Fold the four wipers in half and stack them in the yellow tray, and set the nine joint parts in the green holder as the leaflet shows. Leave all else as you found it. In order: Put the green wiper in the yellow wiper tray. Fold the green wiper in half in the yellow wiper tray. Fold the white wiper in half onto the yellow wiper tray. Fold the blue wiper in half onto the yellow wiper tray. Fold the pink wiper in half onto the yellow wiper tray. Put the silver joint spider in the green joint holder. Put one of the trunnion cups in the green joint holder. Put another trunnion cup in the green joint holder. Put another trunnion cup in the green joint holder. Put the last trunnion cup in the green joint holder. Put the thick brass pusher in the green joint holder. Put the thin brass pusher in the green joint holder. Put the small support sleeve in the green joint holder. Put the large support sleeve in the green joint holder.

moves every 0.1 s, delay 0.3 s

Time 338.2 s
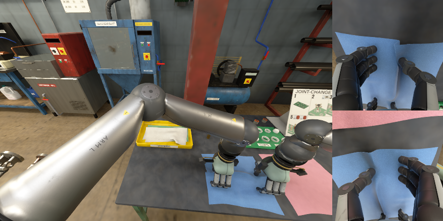C537 R605638299499600495487495401046t500466645i523530647m500530647r477530647e642543245 L555637306499600494513506599043t500532645i523470647m500471647r477470647e487539311 E506537

Rt500505499
Rt500505499
hold
R499501496 L499501496499501500500
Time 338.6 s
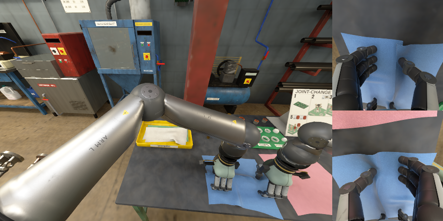C537 R605638297499600495487495401043t500469645i523530647m500530647r477530647e642544243 L555637304499600494512506599043t500531645i523470647m500471647r477470647e487539311 E506537

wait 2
R499502499502500500500i500498500m500498500r500498500 L499501499501500500500t500498500i500502500m500502500r500502500
R499502500506500499500t500506500i500494500m500495500r500494500 L499501501503500500500t500499500i500505500m500506500r500505500
R500502500t500508500i500491500m500492500r500491500 L499501501t500501500i500508500m500509500r500509500
R500501502t500510500i500499500m500489500r500489500 L500500502i500511500m500511499r500511500
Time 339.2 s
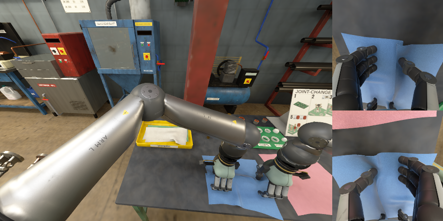C537 R605638297499600495487495401042t500470645i523530647m500529647r477530647e642545242 L555637304499600494513506599043t500531645i523470647m500471647r477470647e487539311 E506537

R500502505i500499500m500492500 L500500504i500511500m500506499r500511500
R500502505501500500500t500504499i500494499m500498499r500498499 L500500504500500500500i500505500m500506500r500505500
R500502505t500509497i500489498m500495498r500494498 L499500504501500500500i500505500m500504500r500504500
R500502505t500512496i500489498m500494498r500490497 L499500503502500500500t500497500i500501500m500501500r500501500
